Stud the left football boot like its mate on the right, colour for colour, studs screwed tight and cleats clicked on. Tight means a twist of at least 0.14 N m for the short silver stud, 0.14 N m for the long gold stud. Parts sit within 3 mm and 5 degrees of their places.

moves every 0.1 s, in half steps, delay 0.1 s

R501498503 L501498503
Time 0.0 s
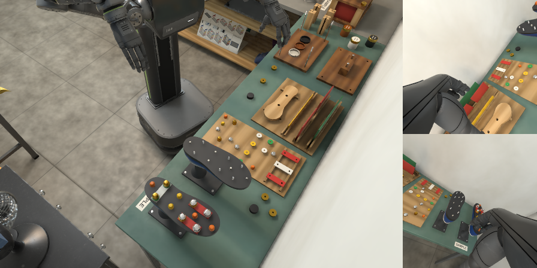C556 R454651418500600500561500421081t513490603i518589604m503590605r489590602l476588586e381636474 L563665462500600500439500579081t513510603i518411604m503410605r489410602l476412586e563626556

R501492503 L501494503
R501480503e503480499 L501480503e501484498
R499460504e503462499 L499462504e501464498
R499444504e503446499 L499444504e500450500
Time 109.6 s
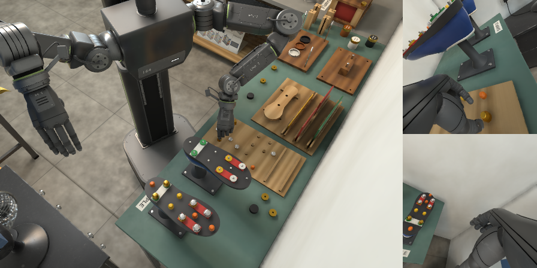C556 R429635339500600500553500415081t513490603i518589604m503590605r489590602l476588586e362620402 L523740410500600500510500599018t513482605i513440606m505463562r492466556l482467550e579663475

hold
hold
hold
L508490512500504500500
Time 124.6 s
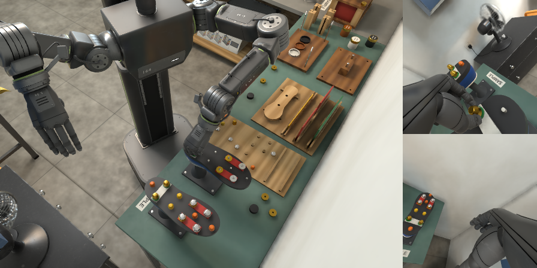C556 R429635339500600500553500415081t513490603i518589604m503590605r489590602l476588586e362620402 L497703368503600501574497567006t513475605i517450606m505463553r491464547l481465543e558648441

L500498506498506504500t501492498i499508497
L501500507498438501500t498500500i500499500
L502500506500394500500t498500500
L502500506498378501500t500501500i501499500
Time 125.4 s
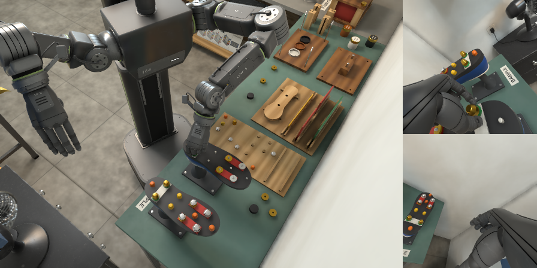C556 R429635339500600500553500415081t513490603i518589604m503590605r489590602l476588586e362620402 L498704369501600502528497596012t513478605i517445607m505463553r491464547l481465543e555638441

L502496499494354500500i497496499m500501506r500503504e409478441
L500496500496354498500t500499500i497500500m500500505r500502505l501502503
L500498503497354497500t500495500i498503500m500500504r500501505l501501504e371468443
L500498506500354497500t499490500i499508500r500500504e342448455
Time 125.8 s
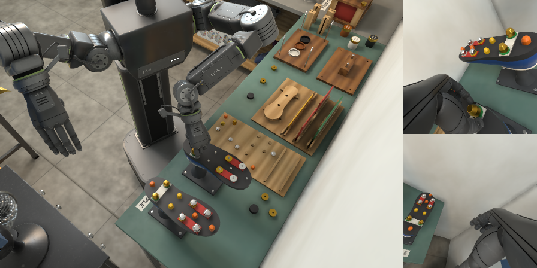C556 R429635339500600500553500415081t513490603i518589604m503590605r489590602l476588586e362620402 L498704368499600501449499586015t513480604i514441605m505464560r491466552l481467547e542634433

L500496506500370497500t500498500i500504500e338444471
L498494504497412497500t501496499i501505499m500499499r500500499
L497494503499472498500t501491497i501508497m500500498r500500497l501500498
L500498503500544500500t502487496i502511496m500500497e543508507
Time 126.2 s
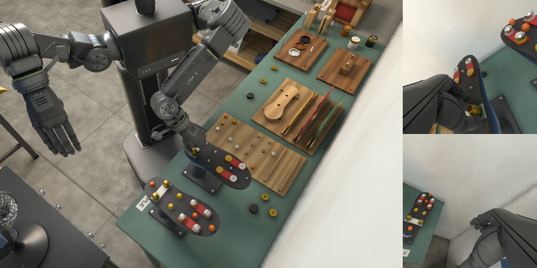C556 R429635339500600500553500415081t513490603i518589604m503590605r489590602l476588586e362620402 L498704368500600500405500530008t512476604i513447605m505464562r492466555l482467550e519626428

L501500504501598502500t501489496m500500497r500500498e614536515
L501498502501628502500t502487496i502512496m500500497r500500498l501500498e642546530
L501498502498640501500t500488496m500500497r500500498
L498496501498644501500r500500498l500500498
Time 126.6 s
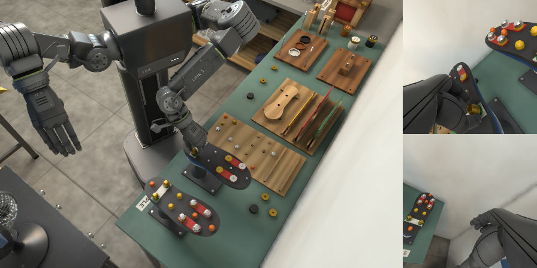C556 R429635339500600500553500415081t513490603i518589604m503590605r489590602l476588586e362620402 L498704369500600501423499564005t514473604i514448604m505464558r492466552l483467547e532629430

L498496504498646501500t500487496m500500497r500500498l500500498e605528557
L498498504498646501500
L498498504498644501500m500500498r500499498l500499498
L500498503497638503500
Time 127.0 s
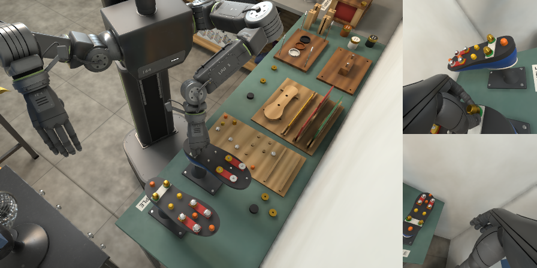C556 R429635339500600500553500415081t513490603i518589604m503590605r489590602l476588586e362620402 L498704368501600502495498600005t513473604i514448605m506463555r492466550l482467545e550634439

L498496501495634504500
L500496500497634505500t502489497i502513496m500499499r500499499l500499499e536626493
L500498500497630505500
L500498503497598505500
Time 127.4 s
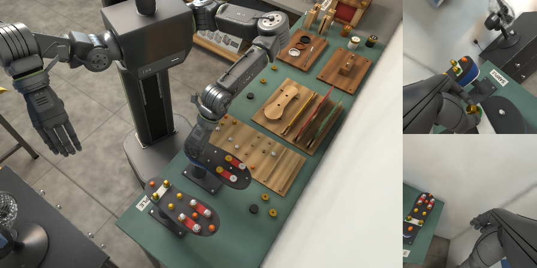C556 R429635339500600500553500415081t513490603i518589604m503590605r489590602l476588586e362620402 L498704368502600501566498575005t513473604i513448605m506463554r492465548l482466543e559647442

L500498503498550504500t500491497i501509497
L500498503498476501500t499497499i500503499
L500498503499416498500t499500500i500499500e507428523
L501498504499382498500t499501500i500498500
